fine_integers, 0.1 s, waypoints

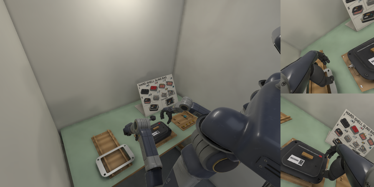R 505 -68 934, 0 10 -100, 100 -7 -1, 46, tips 15 16 124, 24 77 126, 6 78 126, -10 41 66, -21 39 59. L 512 203 929, 1 -8 -100, -100 -7 0, 46, tips 15 -16 124, 24 -77 125, 7 -78 125, -10 -40 66, -21 -39 60. Base. Camera 4 522 1623, 69 -49 -53, -57 -82 3
50539,-6821,93369,-22464,-20898,-969,4623,1492,1613,12417,2407,7709,12562,637,7763,12570,-995,4059,6560,-2117,3864,5945,51152,20283,92884,22555,-21080,920,4604,1520,-1620,12432,2424,-7664,12549,652,-7784,12477,-989,-3979,6609,-2112,-3937,5968,0,0,0

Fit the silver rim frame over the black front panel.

50124,5597,93116,-22468,-20815,-1045,4541,1499,1609,12418,2404,7715,12560,634,7769,12566,-999,4063,6522,-2089,3855,5937,50753,33158,92798,22588,-21028,918,4478,1483,-1639,12431,2422,-7669,12546,643,-7666,12576,-992,-3984,6625,-2085,-3939,5970,-63,-4,2
